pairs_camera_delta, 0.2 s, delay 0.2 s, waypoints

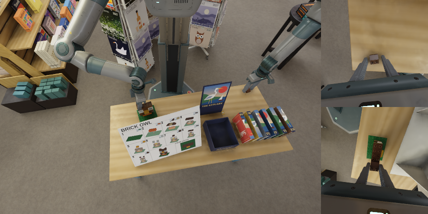R -134 -9 884, -12 51 85, 31 83 -46, 33. L 633 -128 1039, 6 47 88, -94 33 -11, 52. Base. Camera 910, -5 -46 -88

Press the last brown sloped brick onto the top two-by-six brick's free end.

R: position x=+0 y=+0 z=-2 rotation rx=+0.1 ry=-0.1 rz=-0.5 grip=+15 | L: position x=+0 y=+0 z=+0 grip=-31 | base forward=+0 left=+0 turn_left=+0.0
